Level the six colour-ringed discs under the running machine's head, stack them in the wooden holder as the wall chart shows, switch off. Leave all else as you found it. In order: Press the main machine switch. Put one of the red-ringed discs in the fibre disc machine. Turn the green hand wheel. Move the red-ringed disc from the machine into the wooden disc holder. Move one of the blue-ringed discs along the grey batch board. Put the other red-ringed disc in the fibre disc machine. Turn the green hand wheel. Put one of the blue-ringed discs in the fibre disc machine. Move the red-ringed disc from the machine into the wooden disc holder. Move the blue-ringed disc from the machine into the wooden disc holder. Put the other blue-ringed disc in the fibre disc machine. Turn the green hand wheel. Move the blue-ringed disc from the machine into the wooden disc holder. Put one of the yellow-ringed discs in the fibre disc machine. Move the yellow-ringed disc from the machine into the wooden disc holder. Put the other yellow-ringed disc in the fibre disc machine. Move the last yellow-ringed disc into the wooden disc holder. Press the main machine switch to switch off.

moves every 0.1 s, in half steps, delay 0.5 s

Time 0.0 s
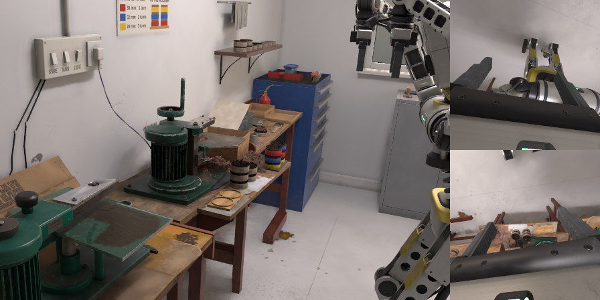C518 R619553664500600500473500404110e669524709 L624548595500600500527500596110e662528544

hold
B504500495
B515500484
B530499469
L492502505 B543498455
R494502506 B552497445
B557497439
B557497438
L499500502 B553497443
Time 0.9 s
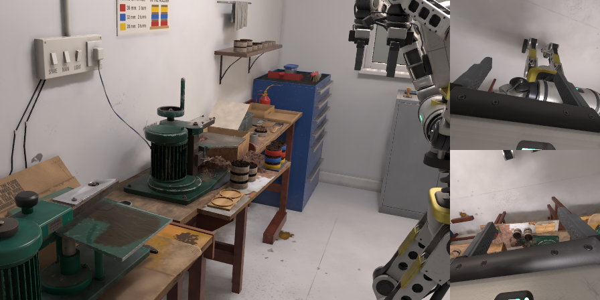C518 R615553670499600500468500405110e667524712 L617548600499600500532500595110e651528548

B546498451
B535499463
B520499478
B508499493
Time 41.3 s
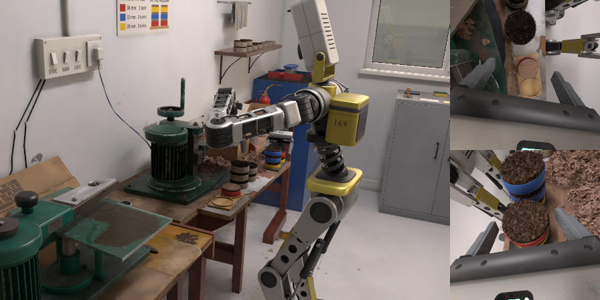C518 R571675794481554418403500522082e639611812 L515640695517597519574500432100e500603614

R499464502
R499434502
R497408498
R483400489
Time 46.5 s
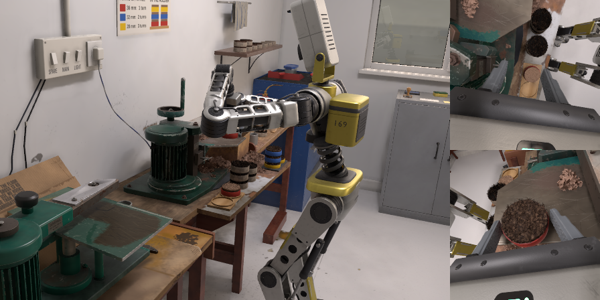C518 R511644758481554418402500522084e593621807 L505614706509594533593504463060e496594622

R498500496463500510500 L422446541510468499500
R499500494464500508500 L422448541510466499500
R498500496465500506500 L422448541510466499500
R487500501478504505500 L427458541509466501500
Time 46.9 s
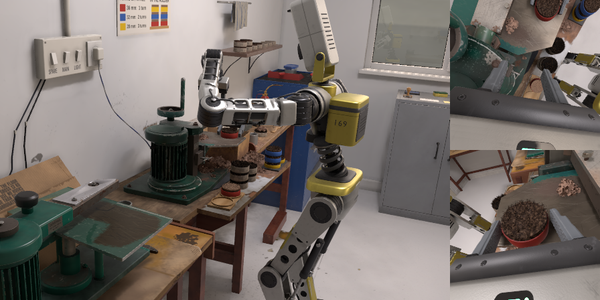C518 R511643757479531407402500522084e595628803 L490601716501591541599504489060e493588631

R475500506493510503500 L433478543509466501500e501474539
R455498512500520500500 L448514545509466501500
R437500517501526498500e482494498 L463546543509468501500
R430500524500528500500 L477550533506482499500
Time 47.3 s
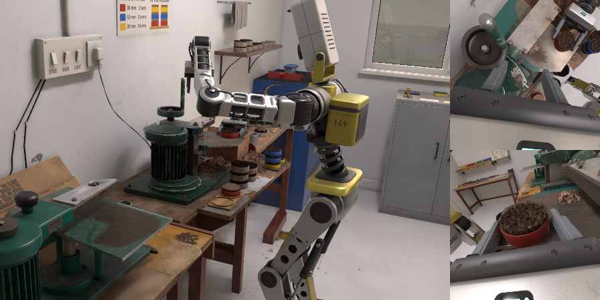C518 R511643757478503403403500522084e594635797 L473589725491588546599502514060e492581642

R431500527500530500500 L488532519503494499460
R433500531500530500500 L497514508502498501460
R435500535500530500500 L501504503500500500464
R437500540500530500500 L500500500
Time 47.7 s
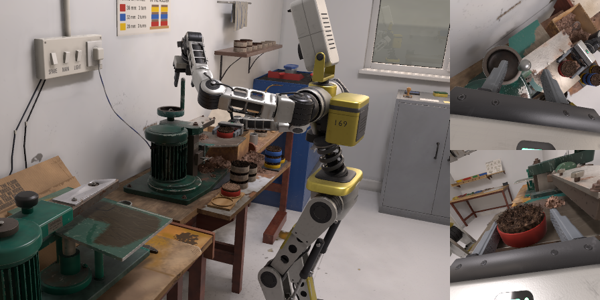C518 R502643759465500406406500535084e591635796 L461591734479585548592501539060e492580649

R447502535501524498500
R493500500501502498500 L498500499500500500500
R544498464500480500500
R569502451500470500500
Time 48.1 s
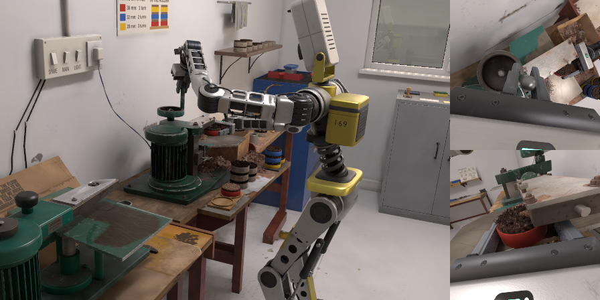C518 R487643766445499416416500555084e586635793 L460595737478585548591500541017e492583650

R572500454500466500500e525502513
R573500459500466500500e522500514
R576500463500466500500e523502512
R577502468500468500500e526502512
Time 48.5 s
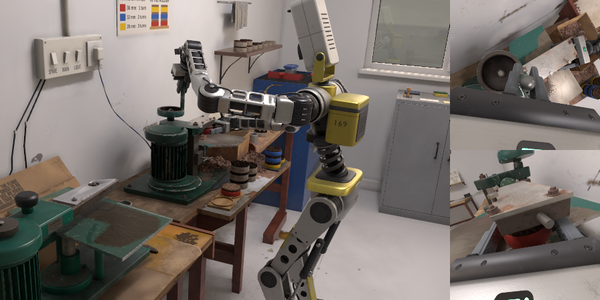C518 R485643766443500418418500557084e585635793 L460595737478585548591500541017e492582650

R573500475500472500500
R545500486500482500500
R515500495
hold
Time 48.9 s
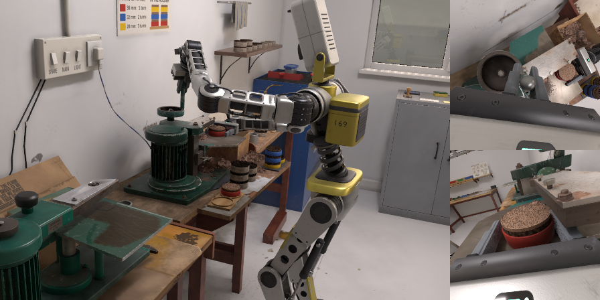C518 R501643757465500406406500535084e591636795 L460595737478585548591500541017e492583650

hold
hold
hold
hold
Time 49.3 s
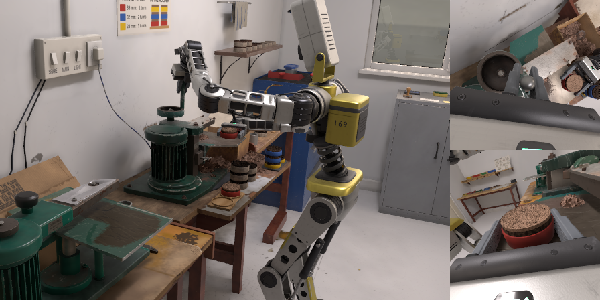C518 R511643754478500402402500522084e594636797 L460595737478585548591500541017e492583650

R497500501
hold
R498500499
hold
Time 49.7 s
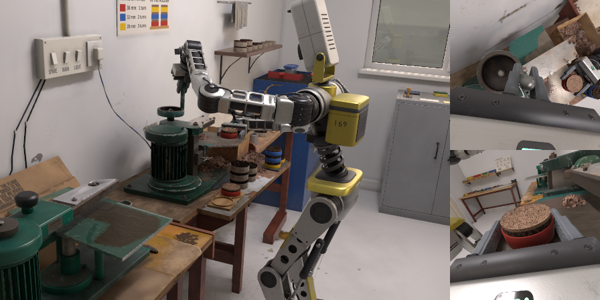C518 R511643754478500402402500522084e594636797 L460595737478585548591500541017e492583650

hold
hold
hold
hold
